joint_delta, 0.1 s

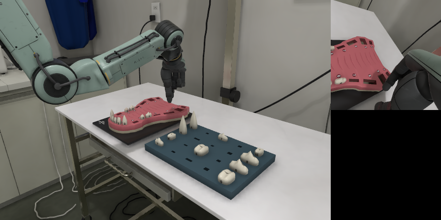R joints 2 15 96 27 -85 -44, 622 90 903, 0 0 -100, 69 73 0, 14, tips 19 33 149, 20 80 150, 8 52 89, -13 49 80. Torso joints 717. Camera 138 -660 1209, 48 79 -38, 85 -53 -3

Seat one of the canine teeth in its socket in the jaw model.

R507496507433550619499t500500500i500500500m500500500r500500500
